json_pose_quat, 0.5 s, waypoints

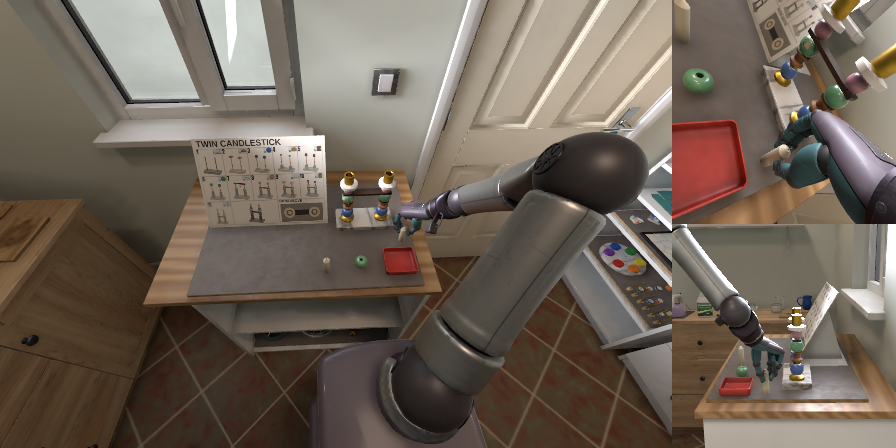R 516 -116 65, 0 1 -100, 69 72 0, 11, tips 14 34 124, 24 62 126, 6 58 124, -10 43 56, -22 42 51. Base. Head -4 52. Camera 17 147 753, 62 -4 -78, -7 -100 0
{"arm": {"position": [0.516, -0.116, 0.065], "rotation": [0.002, -0.372, -0.928, -0.002], "gripper": 0.011, "thumb": [0.014, 0.034, 0.124], "index": [0.024, 0.062, 0.126], "middle": [0.006, 0.058, 0.124], "ring": [-0.010, 0.043, 0.056], "little": [-0.022, 0.042, 0.051]}, "base": [0.000, 0.000, 0.000], "head": [-0.071, 0.901]}

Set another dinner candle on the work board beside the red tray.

{"arm": {"position": [0.516, -0.115, 0.082], "rotation": [0.003, -0.372, -0.928, -0.002], "gripper": 0.018, "thumb": [0.014, 0.029, 0.124], "index": [0.024, 0.067, 0.126], "middle": [0.006, 0.063, 0.124]}}
